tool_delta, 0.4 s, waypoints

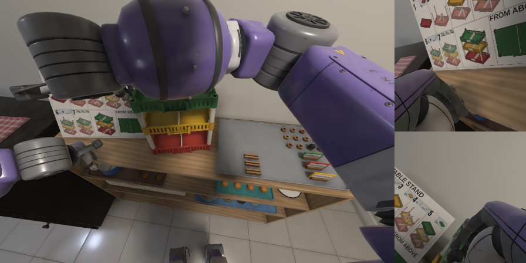R -188 205 311, -10 93 36, -24 -38 89, 14, tips 16 31 124, 24 61 126, 6 59 126, -11 43 55. L -368 432 218, 0 100 0, 69 0 -72, 26, tips 15 -26 124, 23 -68 125, 6 -67 126, -10 -40 66. Base. Head -4 50. Camera 529, 0 76 64, 100 0 0

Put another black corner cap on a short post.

R496500507500500500486t500516495i497488496m500493497r500500500 L500500500500500500499t500500500r500500500 B500500500 E500500
